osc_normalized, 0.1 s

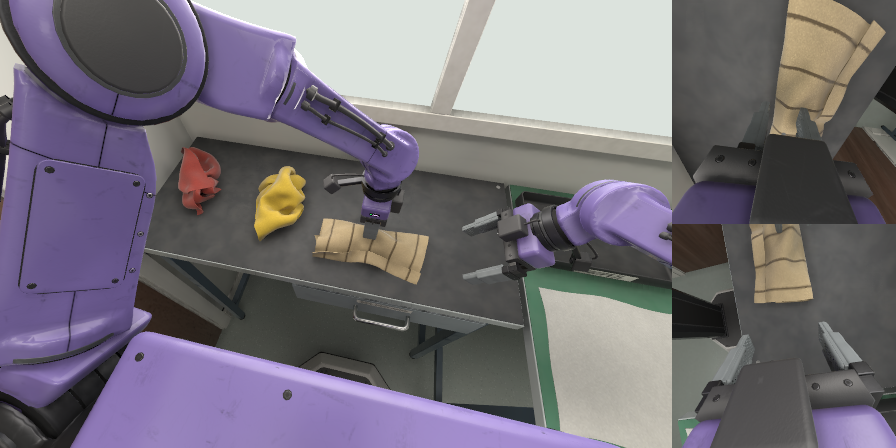R 400 -192 879, 1 53 -85, 100 -1 1, 94. L 447 5 843, 0 1 -100, -100 1 0, 40. Base. Head 12 58. Camera 117 14 1358, 52 11 -85, 21 -98 0

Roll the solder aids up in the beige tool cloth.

[0.000, 0.000, 0.000, 0.000, 0.000, 0.000, -0.99, 0.012, -0.001, 0.002, 0.000, 0.000, 0.000, 0.14, 0.000, 0.000, 0.000, 0.000, 0.000]
